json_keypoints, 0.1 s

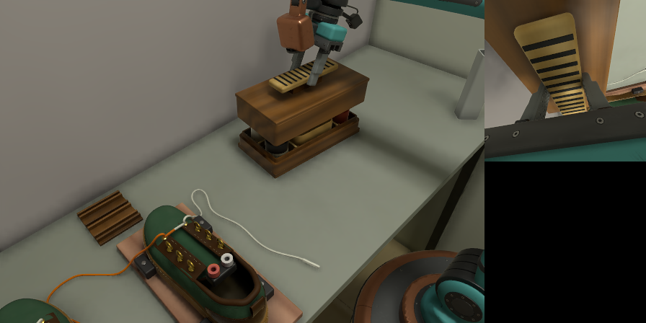R 553 33 186, 8 35 -93, -97 23 0, 49. Camera 128 693 629, 51 -54 -67, -75 -66 -4
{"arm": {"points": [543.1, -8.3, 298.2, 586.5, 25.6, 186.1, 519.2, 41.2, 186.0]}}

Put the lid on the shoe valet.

{"arm": {"points": [543.3, -8.6, 295.5, 581.6, 26.6, 183.4, 524.0, 39.7, 183.4]}}
